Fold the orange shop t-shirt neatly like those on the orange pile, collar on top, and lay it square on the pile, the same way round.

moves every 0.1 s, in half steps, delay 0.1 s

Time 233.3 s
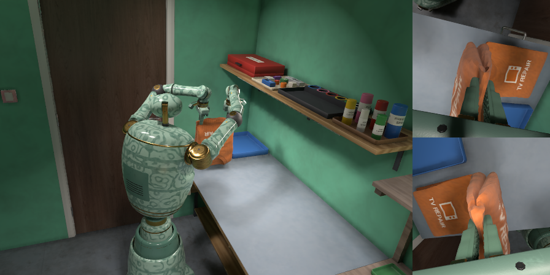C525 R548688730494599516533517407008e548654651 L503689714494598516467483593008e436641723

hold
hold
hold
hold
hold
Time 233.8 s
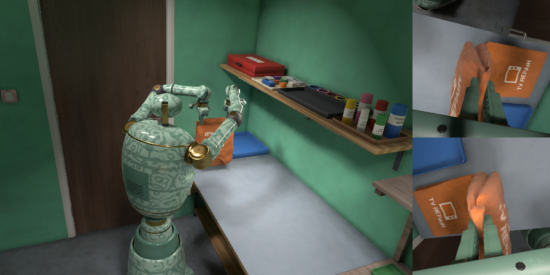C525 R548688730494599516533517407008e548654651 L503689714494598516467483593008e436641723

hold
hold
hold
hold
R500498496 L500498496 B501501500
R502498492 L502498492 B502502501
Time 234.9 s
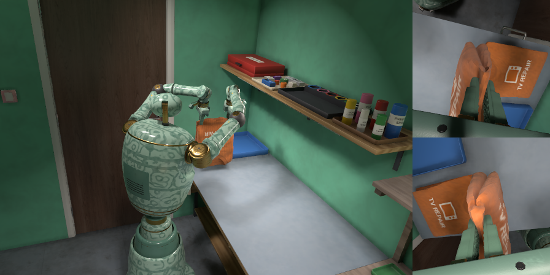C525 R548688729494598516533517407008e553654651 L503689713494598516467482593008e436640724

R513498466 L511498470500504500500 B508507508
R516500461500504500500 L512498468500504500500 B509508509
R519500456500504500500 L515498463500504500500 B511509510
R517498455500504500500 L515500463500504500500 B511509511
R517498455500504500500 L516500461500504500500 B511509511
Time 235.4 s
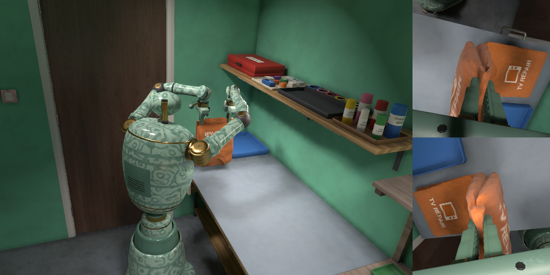C525 R548688729495598517533518407008e561654651 L503689714494598516467482593008e437639727

R520498449500504500500 L516498457500504500500 B512510511
R521498448500504500500 L517498455500504500500 B512511512
R522500450498504499500 L518498457500504500500 B512511512
R520498449498504499500 L518498457500504500500 B513511512
R522498446500506500500 L517498455500506500500 B513511512
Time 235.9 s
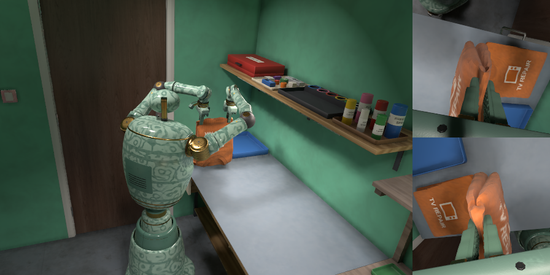C525 R548688729495598517533517407008e567655653 L503689714493598517467482593008e438637729

R523498449 L519500456500506500500 B512510512
R520498449499504502500 L516498457500504500500 B512510512
R519498451499504502500 L515498458500504500500 B512510512
R517498455500504500500 L515498463498504499500 B511510511
R516498457498504499500 L514498465499504497500 B510509510
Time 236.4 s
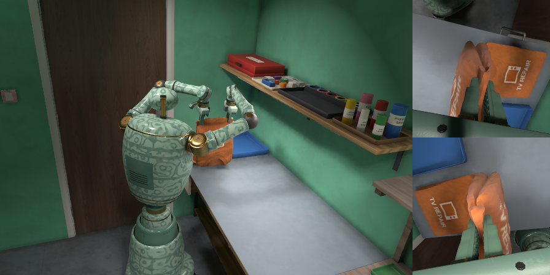C525 R548688730494598517533518407008e571657655 L503689714493598516467482593008e438636731

R515498458498504499500 L512498464501504498500e519504485 B510508509
R515498463 L513498466 B509507509
R514500469500502500500 L512500473500502500500 B508507508
R512498473500504500500 L509500478500504500500 B507506507
R509498475 L507498479 B506505505
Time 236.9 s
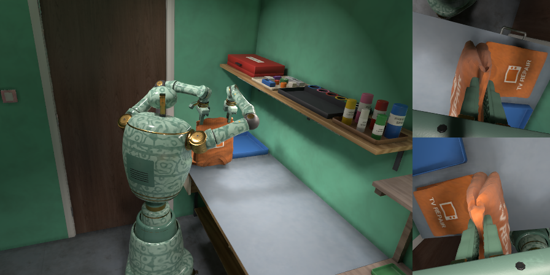C525 R548688730495598517533517407008e573658656 L503689714494598517467482593008e439637732

R506498480 L505498482 B504504504
R506498485 L505498487 B503503503
R503498490 L502498492 B502502502
hold
hold
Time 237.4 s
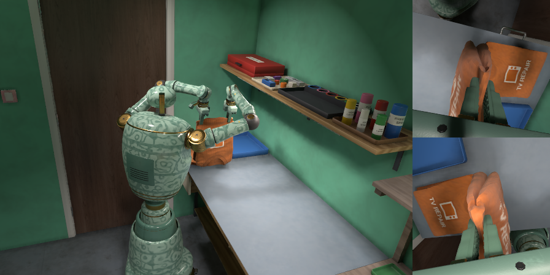C525 R548688730494598516533517407008e573658656 L503689714494598517466482593008e439636732

hold
hold
hold
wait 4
R501500494498500499500 L501500494498500499500
R501502489496500498500 L502502488496500498500
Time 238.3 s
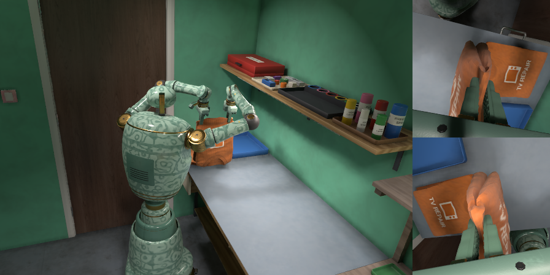C525 R548688729495599516533517407008e573658656 L503689713494599516466483593008e439637733

R502504488496500498500 L501504485496500498500
R502504488495498497500 L501504485496498498500
R502504488495498497500 L500504487495498497500
R501506489495500497500 L500506487494500499500
R500506491495500497500 L501508489492500498500
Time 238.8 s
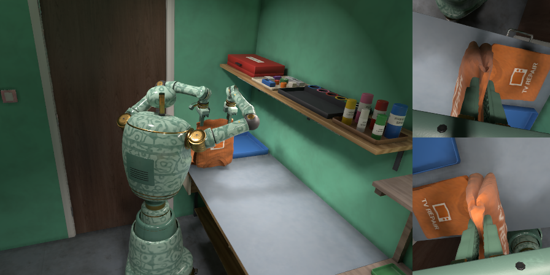C525 R548690726496599511534512407008e573658655 L503691710496599512465488593008e439638733

R499508493495500497500 L500508491493500496500
R500510496494498499500 L498508495495500497500
R499510497494498499500 L500510496495500497500
R498512499495500497500 L498514499
R497514501 L496516503496498500500
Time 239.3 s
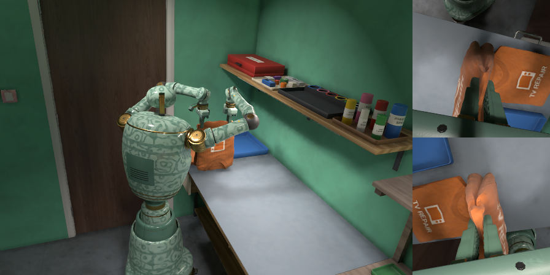C525 R549693725498600506535506406008e573658657 L504694709498600506465493594008e439640736

R495516504496500498500 L495516504496498500500
R496516507 L496516507496500498500
R494514511498500499500 L494514511496500498500
R493510514498500499500 L493510514
R491510520 L490508519498500499500
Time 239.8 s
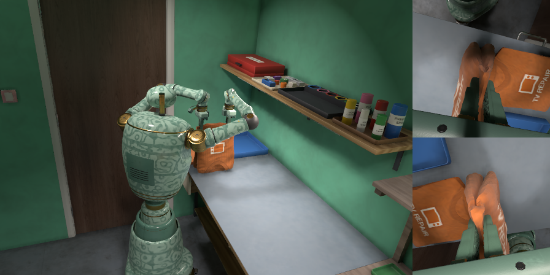C525 R547697728499600504535504406008e572659660 L503698711499600503465497594008e437643741

R490510527498500499500 L489508526
R489508530 L489508530
R488506532498500499500 L488508532498500499500
R488508532 L486508531
R486508531 L486508531
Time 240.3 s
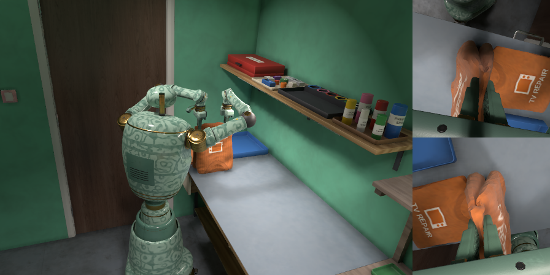C525 R544700736499600502535502406008e569659669 L500701719500600502465498594008e433646747

R486506531498500499500 L487508534498500499500
R488506532 L487508534
R487510534 L485508533
R487510534 L485510533
R488508532499498497500 L487510534498498499500
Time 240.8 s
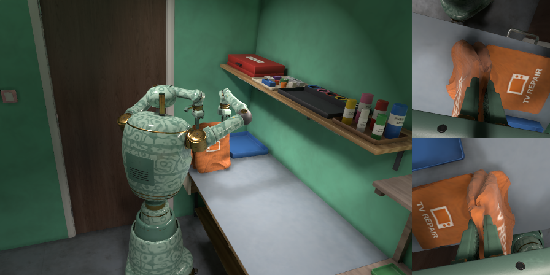C525 R541702745500600500535501406008e565659678 L496704728500600501465499594008e427649752

R488510532 L487510534
R487512534 L485512533
R487514534500500500500 L486512531
R488514532 L488514532
R486514531498500499500 L488514532498500499500
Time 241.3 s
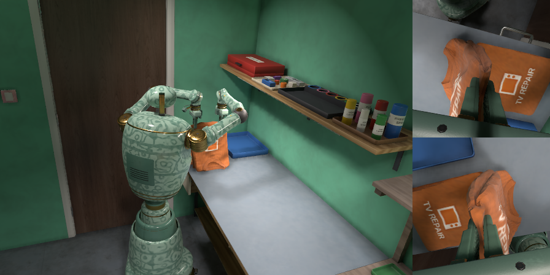C525 R538706754500600499535499406008e559661687 L493707738500600500465500594008e422654757

R487514529 L488514532
R489512530 L487514529
R489514528 L488514527
R490514527 L489514526498500499500
R490514524 L489514526
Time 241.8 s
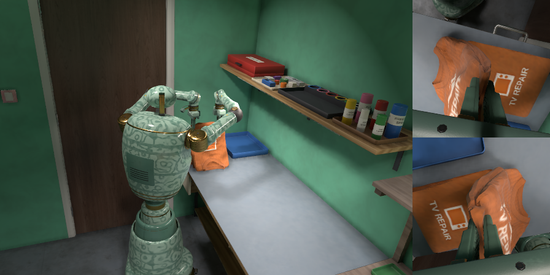C525 R534710763501600498535498406008e553663694 L490712746501600498465502594008e417658761

R490514524498500499500 L489512526
R491512522 L490512524
R491512522 L491514522
R491512522 L491514520
R491512520 L492512519
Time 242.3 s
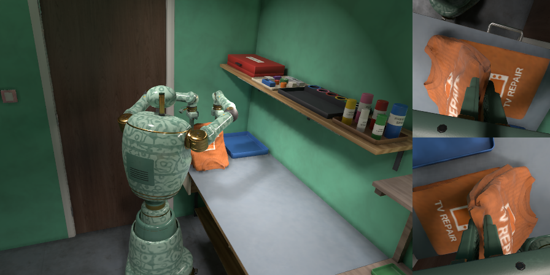C525 R532714769501600497535497406008e547665700 L487716753501600498465502594008e414662763

R492512519 L491512518498500499500
R494510515 L492510516
R495506509 L495506509
hold
R501498498
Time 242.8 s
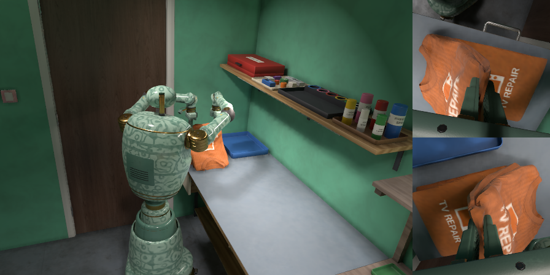C525 R531717773501600497535497406008e544667703 L486718756501600497465503594008e412664764

hold
R500498500498500499500
hold
hold
hold
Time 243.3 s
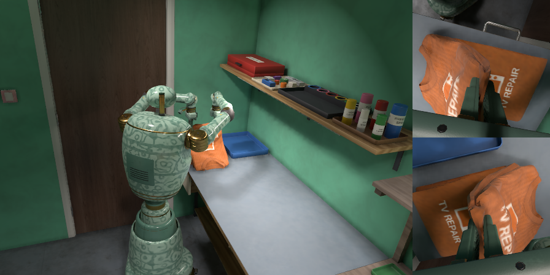C525 R531717773501600497535496406008e543667704 L486718756501600497465503594008e412664764

hold
R501498498
R503498495 L502498496 B501500501
R507498488 L506498492500502500500 B502501504
R512498481500502500500 L509498487 B503502507
R515498476500504500500 L512498481500504500500 B505503509
R518498471500506500500 L517498477500504500500 B506503512
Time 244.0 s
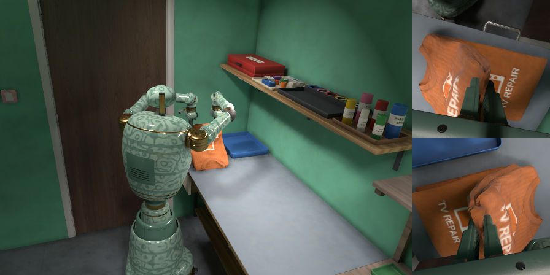C525 R531717772501600497535497406008e546666704 L486718756501600497465503594008e413664765

R525500466500506500500 L521498473500506500500e523508494 B508503514
R529498459500506500500 L523500469500506500500e524504493 B509504516
R532498453500508500500 L525500466500508500500e528500490 B509505518
R532498449498508499500 L527498462500508500500 B510505520
R533498445498508499500 L529498459500508500500 B511505521
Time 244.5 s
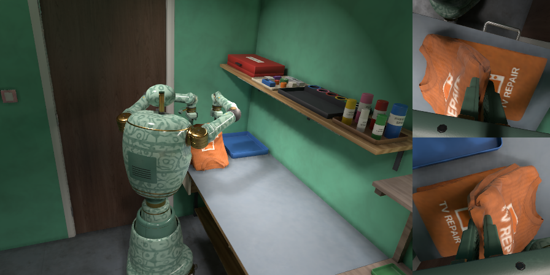C525 R531716772501600497535497406008e555666706 L486718756501600497465503594008e413664766

R537500443500508500500 L533498459500508500500 B512505522
R539500444500508500500 L534500457498510499500 B512506522
R538498441498510499500 L533498454498510499500 B512506523
R537498438497510501500 L531498455500508500500 B512506523
R538498441499510502500 L532498456500508500500 B512506523
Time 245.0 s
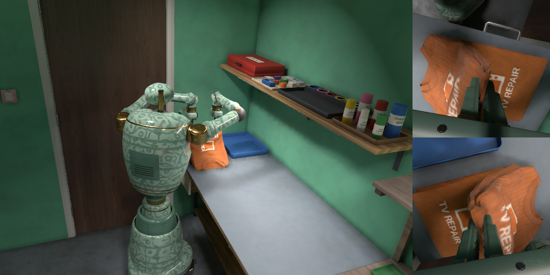C525 R531717772501600497535497406008e562667709 L486718756501600497465503594008e413664767

R539500444500510500500 L532500456500510500500 B511506522
R535500446498508499500 L530498460500508500500 B511505522
R533498447498508499500 L527498462500508500500 B511505520
R532498452498506499500 L526498464500508500500 B510505519
R527498458498506499500 L523500469501506498500 B509504517
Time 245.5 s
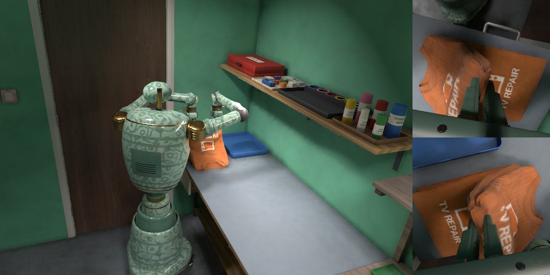C525 R531717773501600497535497406008e566669712 L486718756500600497465503594008e413663767

R522498462500506500500 L519498472501506498500 B508503515
R521498468500506500500 L518498475 B506503512
R519498474 L516498479500504500500 B505503510
R511498479500502500500 L510498485 B504502508
R507498488 L505498491498502499500 B503501505
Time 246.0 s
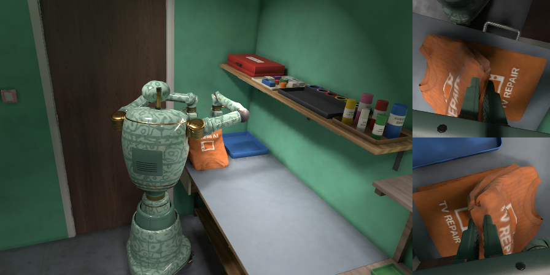C525 R531717772501600497535497406008e568670713 L486718756501600497465503594008e413663767

L503500495
hold
hold
L498498499
hold
R501500498
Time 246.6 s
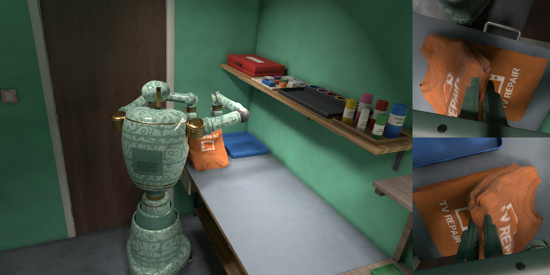C525 R531717773501600497535497406008e568670713 L486718756501600497465504594008e413663767

hold
hold
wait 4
R497498505 L497500505
R494498511498500499500 L494500511
R493500514 L492500516498500499500
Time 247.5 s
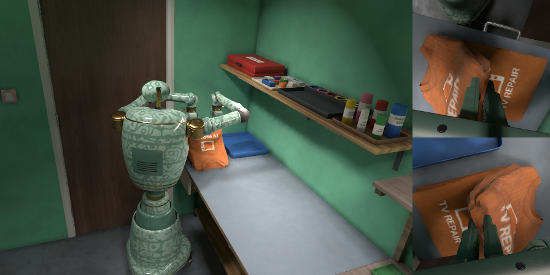C525 R531717773501600497535497406008e567670714 L486718757501600497465504594008e413664767

R493500517498500499500 L491500518
R492500519498500499500 L491500518498500499500
R492502519498500499500 L491500518498500499500
R491502520498500499500 L492500519
R491502520498500499500 L491502520498500499500
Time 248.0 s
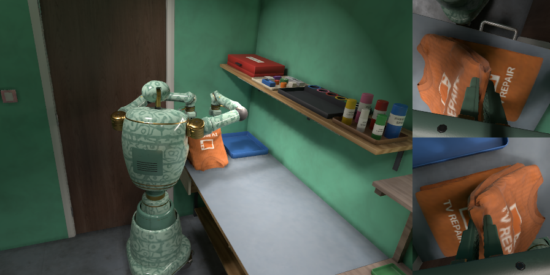C525 R529717778502600495535495406008e564669720 L484719762502600495465505594008e410665769

R492502519496500498500 L491504520496500500500
R492504519 L491504518
R491506520498500499500 L491506518498500499500
R491508518498500499500 L491508520498498499500
R492510519498500499500 L492510519496498498500
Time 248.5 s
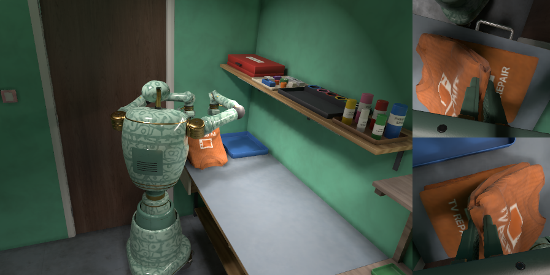C525 R527719784503600492535492407008e561669726 L482720767503600492465508593008e407668771

R493512517498500499500 L492512516
R494514515496500498500 L492514516498500499500
R494514515 L493514514498500499500
R494514515 L495514513498500499500
R494512511498498499500 L496514512498500499500
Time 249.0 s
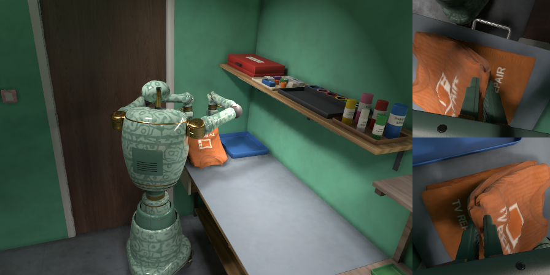C525 R525723789503599490534489407008e557670731 L480724772504599490465511593008e405672773

R495512509 L495512509498500499500
R495510509 L495510509498500499500
hold
R500500500
hold
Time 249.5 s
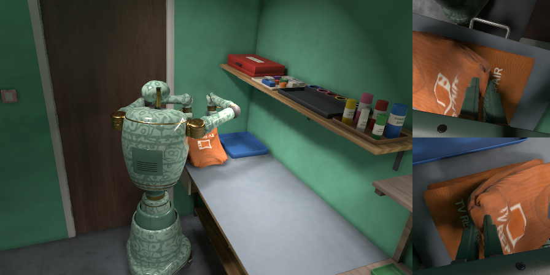C525 R524725791504599489535488407008e556671733 L479727774504599489465512593008e404674773

hold
hold
L498500499
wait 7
R500498500498500499500
hold
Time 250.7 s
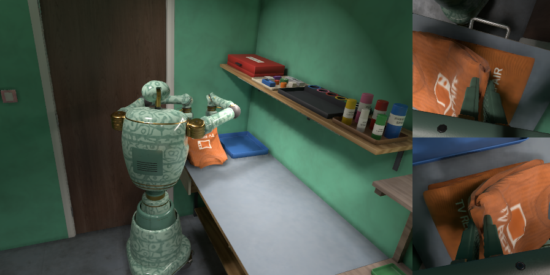C525 R524725791504599489535488407008e556671733 L479727774504599489465512593008e404674773

hold
hold
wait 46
R500500500
R497506505 L497504505498500499500
R494512511498500499500 L493510512
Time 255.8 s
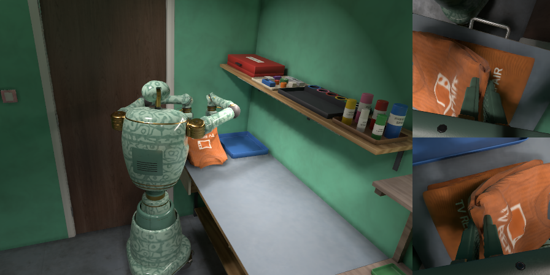C525 R524726791504599488535488407008e555671734 L479727775504599488465512593008e404674773

R494514515 L492516516498500499500
R493516517498500499500 L491518518498500499500
R492518519498500499500 L492518519496500498500
R494522520497500496500 L492520519
R493524521497500496500 L491524520498500499500
